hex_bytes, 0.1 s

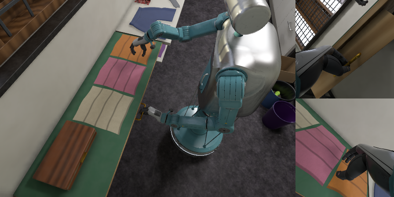R -26 803 842, 0 100 0, -96 0 29, 43, tips 15 18 124, 21 76 125, 4 76 125. L 4 1015 528, -75 62 22, 60 78 -17, 0, tips 16 -40 123, 21 -50 124, 5 -50 123. Base. Camera 1696, 3 85 53, 100 -4 0

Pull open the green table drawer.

8008008008008008008C68008008008008008008008008008028137E8800800800FF7800800800800800800800800800800800800
